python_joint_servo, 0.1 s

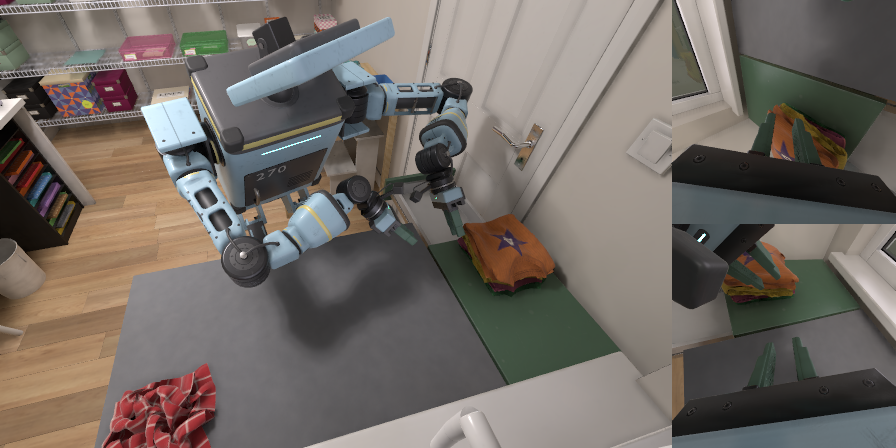R joints 98 1 -85 106 -155 73 36, 463 190 912, 58 54 -61, 81 -46 36, 25. L joints 115 73 -96 133 41 -64 -40, 517 312 917, 70 -1 -71, -66 37 -65, 25. Torso joints 384. Base. Camera 829 -275 1553, -58 36 -73, 53 85 0
right.servo_j([1.708, 0.011, -1.489, 1.844, -2.699, 1.274, 0.626])
right.gripper.move(0.025)
left.servo_j([2.003, 1.282, -1.672, 2.316, 0.713, -1.117, -0.702])
left.gripper.move(0.025)
torso.move(0.384)
base.move(0.000, 0.000, 0.000)

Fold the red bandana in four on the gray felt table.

right.servo_j([1.708, 0.010, -1.489, 1.845, -2.700, 1.276, 0.626])
left.servo_j([2.003, 1.283, -1.672, 2.318, 0.712, -1.117, -0.701])
base.move(-0.014, -0.032, -0.058)
